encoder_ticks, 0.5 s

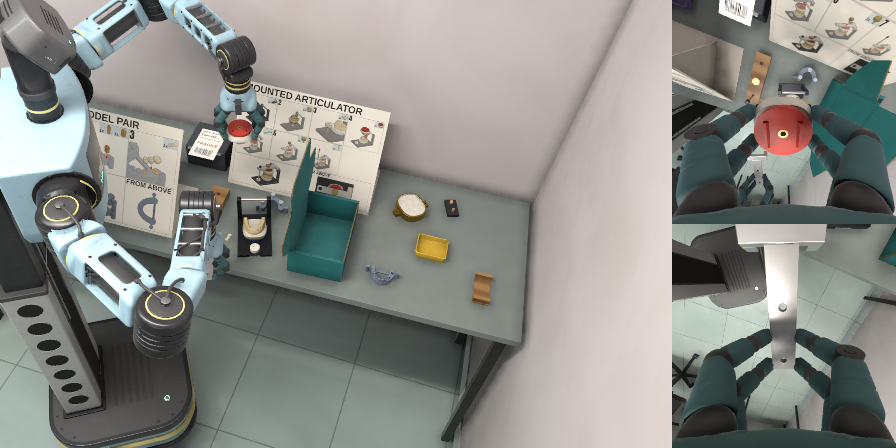R joints 92 65 -106 141 79 -81 88, 310 -189 990, 1 0 -100, 98 -18 1, 19, tips 19 -18 130, 19 17 130, -19 17 130, -19 -18 131. L joints 111 34 -99 103 -73 90 56, 446 100 1135, 1 0 -100, 98 -18 0, 53, tips 19 34 130, 19 -36 131, -19 -35 131, -19 33 131. Torso joints 780. Base. Camera 264 -1050 2193, 24 59 -77, 96 -28 8
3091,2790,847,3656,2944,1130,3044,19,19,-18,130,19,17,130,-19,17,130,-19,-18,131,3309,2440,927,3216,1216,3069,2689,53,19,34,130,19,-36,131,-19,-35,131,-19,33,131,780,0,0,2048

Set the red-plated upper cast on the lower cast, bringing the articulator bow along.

3093,2792,849,3658,2947,1129,3043,4,19,4,121,19,-18,109,-19,-18,108,-19,18,109,3184,2262,843,3126,1113,2918,2767,38,18,14,126,20,-2,121,-18,-1,120,-18,0,120,779,0,0,2048
